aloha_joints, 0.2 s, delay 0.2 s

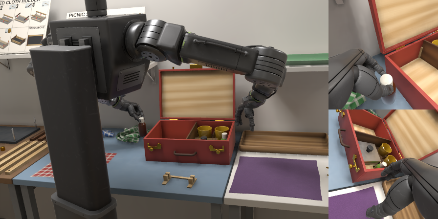R joints 49 69 -74 98 102 -41 -50, 459 -286 983, 0 0 -100, 47 88 0, 66, tips 13 0 104, 20 79 105, 5 78 106, -8 34 55, -18 33 50. L joints 25 70 -70 113 2 -22 111, 431 224 945, 10 -56 -82, -98 -18 0, 9, tips 12 -24 104, 13 -54 105, 6 -37 53, -8 -34 48, -18 -34 44. Torso joints 894. Base. Camera -725 -876 1468, 74 61 -29, 61 -78 -8
[0.436, 1.214, -1.215, 1.970, 0.041, -0.387, 1.941, 0.12, 0.012, -0.024, 0.104, 0.013, -0.054, 0.105, 0.006, -0.037, 0.053, -0.008, -0.034, 0.048, -0.018, -0.034, 0.044, 0.851, 1.211, -1.297, 1.711, 1.779, -0.710, -0.874, 0.82, 0.013, 0.000, 0.104, 0.020, 0.079, 0.105, 0.005, 0.078, 0.106, -0.008, 0.034, 0.055, -0.018, 0.033, 0.050, 0.894, 0.000, 0.000, 0.000]

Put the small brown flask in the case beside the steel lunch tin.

[0.620, 1.238, -1.300, 2.166, 0.223, -0.542, 1.830, 0.00, 0.014, -0.041, 0.099, 0.015, -0.038, 0.100, 0.006, -0.037, 0.053, -0.008, -0.034, 0.048, -0.018, -0.034, 0.044, 0.851, 1.210, -1.297, 1.709, 1.780, -0.710, -0.875, 0.82, 0.012, 0.000, 0.104, 0.020, 0.079, 0.105, 0.005, 0.079, 0.106, -0.009, 0.034, 0.055, -0.018, 0.033, 0.050, 0.894, 0.000, 0.000, 0.000]
